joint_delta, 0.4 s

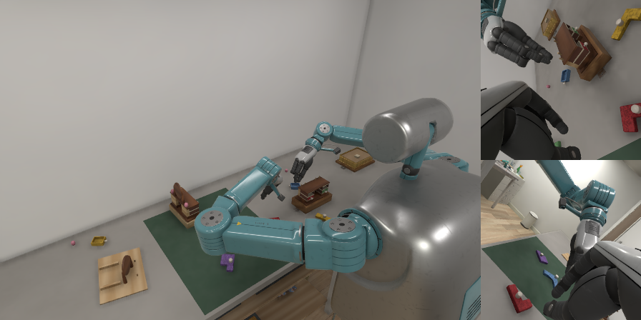R joints 86 37 -74 85 129 -64 -65, 508 -60 153, -7 37 -93, -16 91 37, 1, tips 15 35 125, 16 58 125, 6 44 74. L joints 88 42 -78 117 61 -59 -3, 524 83 132, 38 11 -92, -30 95 0, 11, tips 16 -28 124, 16 -65 125, 6 -44 74. Torso joints 236. Base. Camera -185 711 844, 70 -50 -51, -58 -82 1

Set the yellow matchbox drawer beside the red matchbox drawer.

R500500500499500499500501t500500500i500501501m500500501 L500500500499501501499499t500500500i500501500m500500500 B538601500
